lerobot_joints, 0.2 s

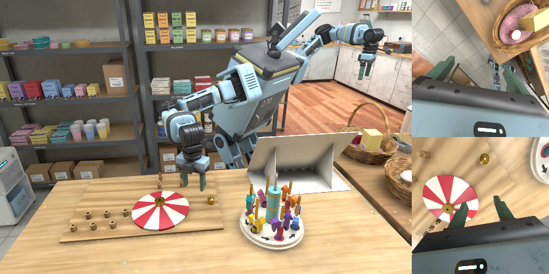R joints -40 61 72 97 -102 98 -129, 214 -690 147, -1 0 -100, 95 32 -1, 58. L joints 8 124 25 102 123 -89 24, 422 418 380, 0 0 -100, 0 -100 0, 110. Torso joints 437. Base. Camera 808 -1224 727, -63 64 -44, 72 69 -2
{"right_j1.pos": -39.9, "right_j2.pos": 61.5, "right_j3.pos": 71.6, "right_j4.pos": 97.1, "right_j5.pos": -101.8, "right_j6.pos": 97.7, "right_j7.pos": -128.6, "right_grip.pos": 53, "left_j1.pos": 8.2, "left_j2.pos": 123.8, "left_j3.pos": 25.3, "left_j4.pos": 102.4, "left_j5.pos": 123.4, "left_j6.pos": -89.5, "left_j7.pos": 24.2, "left_grip.pos": 100, "t1.pos": 437.1, "forward.pos": 0.0, "left.pos": 0.0, "turn_left.pos": 0.0}

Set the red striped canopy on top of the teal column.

{"right_j1.pos": -40.8, "right_j2.pos": 57.6, "right_j3.pos": 72.2, "right_j4.pos": 92.5, "right_j5.pos": -103.6, "right_j6.pos": 95.8, "right_j7.pos": -136.3, "right_grip.pos": 53, "left_j1.pos": 8.2, "left_j2.pos": 123.9, "left_j3.pos": 25.3, "left_j4.pos": 102.4, "left_j5.pos": 123.3, "left_j6.pos": -89.5, "left_j7.pos": 24.3, "left_grip.pos": 100, "t1.pos": 437.1, "forward.pos": 0.1, "left.pos": 0.0, "turn_left.pos": 0.0}
